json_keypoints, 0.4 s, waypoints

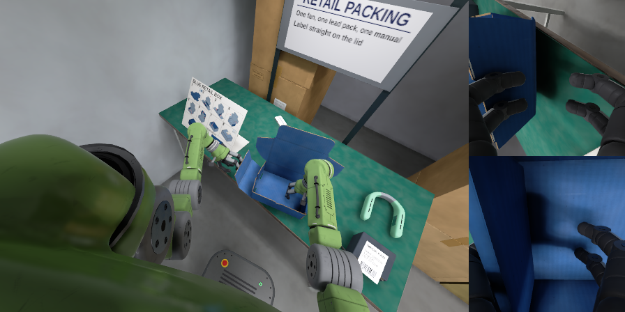R 511 -103 19, 0 -3 -100, -2 100 -3, 76, tips 19 -46 147, 18 46 146, -18 45 147, -18 -46 146. L 497 223 71, 1 -74 -67, -1 67 -74, 47, tips 18 32 130, 18 -31 131, -18 -31 131, -18 31 130. Base. Camera 94 34 797, 52 26 -81, 44 -90 0
{"right": {"points": [510.8, -100.2, 138.6, 512.2, -151.2, 19.9, 510.6, -55.4, 17.4], "thumb": [18.8, -46.3, 146.6], "index": [18.4, 45.6, 146.5], "middle": [-18.4, 45.2, 146.6], "ring": [-18.4, -46.2, 146.3]}, "left": {"points": [495.6, 312.0, 152.4, 496.7, 246.1, 46.7, 497.5, 200.9, 96.2], "thumb": [18.4, 31.7, 130.5], "index": [18.4, -31.4, 130.6], "middle": [-18.4, -31.1, 130.7], "ring": [-18.4, 31.5, 130.3]}, "base": [0.0, 0.0, 0.000]}

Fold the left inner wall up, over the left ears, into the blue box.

{"right": {"points": [507.8, -98.5, 125.0, 508.2, -155.8, 8.6, 507.1, -57.3, 2.0], "index": [18.4, 47.9, 148.4], "middle": [-18.4, 41.1, 147.3], "ring": [-18.4, -46.3, 146.4]}, "left": {"points": [493.1, 259.4, 143.5, 494.8, 170.8, 55.9, 495.1, 138.3, 114.3], "thumb": [18.1, 31.8, 130.3], "index": [18.4, -30.8, 131.0], "middle": [-18.4, -31.4, 130.8], "ring": [-18.4, 31.4, 130.0]}}
